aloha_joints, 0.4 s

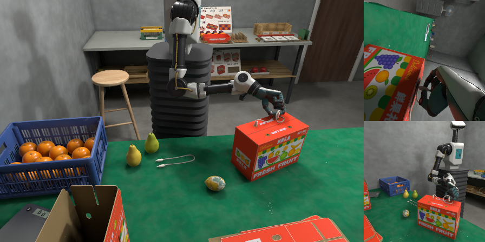R joints -7 20 106 -30 -44 -17, 461 -435 218, 33 -82 -46, 94 35 5, 0, tips 17 37 106, 18 58 108, 6 45 63, -10 43 56, -22 42 51. Torso joints 435. Base. Camera 188 -1394 781, -13 83 -55, 99 15 0
[-0.126, 0.347, 1.859, -0.523, -0.763, -0.292, 0.00, 0.017, 0.037, 0.106, 0.018, 0.058, 0.108, 0.006, 0.045, 0.063, -0.010, 0.043, 0.056, -0.022, 0.042, 0.051, 0.435, 0.000, 0.000, 0.000]

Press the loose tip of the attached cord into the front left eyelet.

[-0.130, 0.343, 1.838, -0.541, -0.742, -0.274, 0.00, 0.020, 0.055, 0.095, 0.022, 0.042, 0.097, 0.006, 0.044, 0.063, -0.010, 0.043, 0.056, -0.021, 0.042, 0.051, 0.435, 0.000, 0.000, 0.000]
